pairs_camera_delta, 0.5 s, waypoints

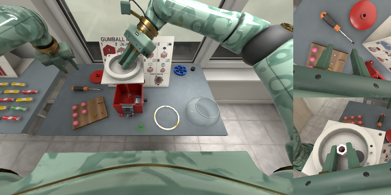R -85 -125 361, -64 66 38, -54 -75 39, 20. L -369 -139 475, -10 35 93, 87 -43 25, 40. Base. Head 0 60. Camera 558, 0 -50 -86

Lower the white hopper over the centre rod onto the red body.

R: position x=-13 y=+59 z=+103 rotation rx=-3.0 ry=+0.6 rz=+2.2 grip=-20 | L: position x=+0 y=+0 z=+0 | base forward=+0 left=+0 turn_left=+0.0
